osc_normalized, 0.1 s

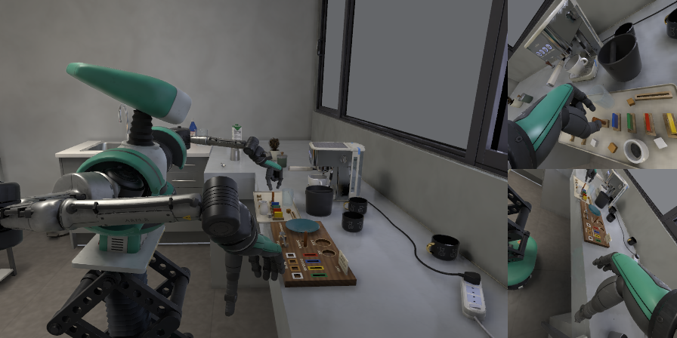R 329 -423 1042, 0 0 -100, 51 86 0, 96, tips 15 -12 123, 21 106 124, 4 106 125, -13 107 122, -28 104 102. L 489 439 955, 4 2 -100, -88 -48 -4, 11, tips 15 -29 125, 15 -65 126, 7 -44 74, -10 -41 66, -21 -39 60. Base. Camera 306 -933 1395, 6 97 -25, 100 -6 1

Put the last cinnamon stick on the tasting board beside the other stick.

[0.000, 0.000, 0.000, 0.000, 0.000, 0.000, -1.00, 0.000, 0.000, 0.000, 0.000, 0.000, 0.000, 0.000, 0.000, 0.000, 0.000, 0.000, 0.000, 0.000, 0.000, 0.000, -0.006, 0.033, -0.008, 0.003, 0.005, 0.015, 0.78, 0.000, 0.000, 0.000, 0.000, 0.000, 0.000, 0.000, 0.000, 0.000, 0.000, 0.000, 0.000, 0.000, 0.000, 0.000, 0.000, 0.000, 0.000]
